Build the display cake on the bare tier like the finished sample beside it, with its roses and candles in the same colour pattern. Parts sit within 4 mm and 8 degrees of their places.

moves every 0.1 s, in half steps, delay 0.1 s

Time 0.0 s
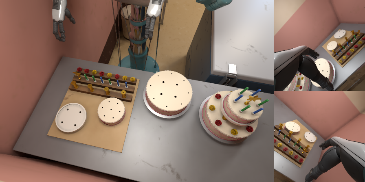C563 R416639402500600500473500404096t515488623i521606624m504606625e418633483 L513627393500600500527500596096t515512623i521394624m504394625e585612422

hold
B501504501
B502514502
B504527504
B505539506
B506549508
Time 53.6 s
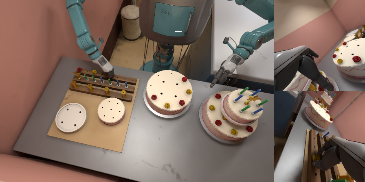C563 R457698378500600500571500430011t515527624i515564625m506543572e418629458 L587663347465588468552547572071t515512623i515396624m506456575e676638421

R500472500m500500497
R500450500m500500497
R500428500
R502408500m500500497
R508400497
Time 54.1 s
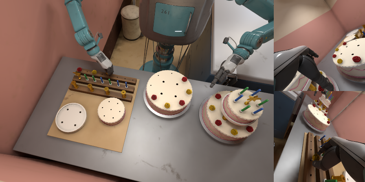C563 R457685378500600500571500430011t515527624i515563625m506544567e416624460 L586663347465588468552547572071t515512623i515396624m506456575e676638421

R529408486m500500497
R554428476
R579456466e515496437
R593480457m500501498e522500423
R602494453e530506414
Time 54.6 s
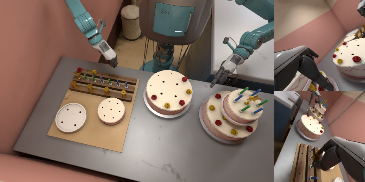C563 R470667372500600500571501430011t515527624i515563625m506544564e419622448 L586663347465588468552547572071t515512623i515396624m506456575e676638421

R603500455e536510414
R603502455e542508417
R601500455
R601500455
R597502457
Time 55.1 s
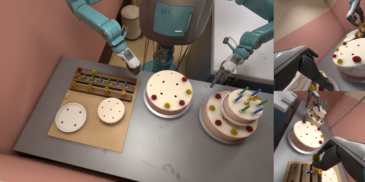C563 R498666360500600501571501430012t515527624i515563625m506545563e432624425 L587663347465588468552547572071t515512623i515396624m506456575e676638421

R583508462
R564516470
R537524485
R514528495
R502520500
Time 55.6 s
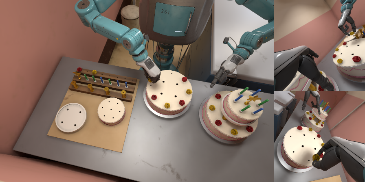C563 R515670352500600501571501430012t515527624i515563625m506545563e442627415 L587663347465588468552547572071t515512623i515396624m506456575e676638421

hold
hold
hold
hold
Re508534503
Re516562505
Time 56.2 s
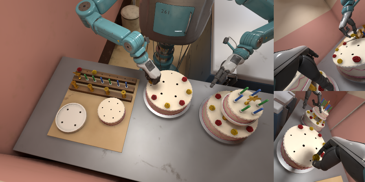C563 R515672352500600500571500430012t515527624i515563625m506545563e442630415 L586663347465588468552547572071t515512623i515396624m506456575e676638421

R500502500e522568506
Re528564506
Re532564506
R500500500e538564507
Re544562505
